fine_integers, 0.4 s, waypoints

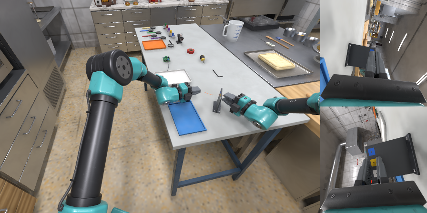R 737 -124 90, 61 79 -4, -8 0 -100, 16. L 756 31 88, 58 -82 -1, 3 1 100, 0. Camera 48 24 625, 68 21 -70, 29 -96 0
73674,-12389,9025,-15293,5743,-4544,1591,75599,3058,8790,15183,5089,4555,9

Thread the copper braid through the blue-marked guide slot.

75586,-11800,8825,-15286,5763,-4531,1591,75599,3061,8790,15181,5092,4549,0
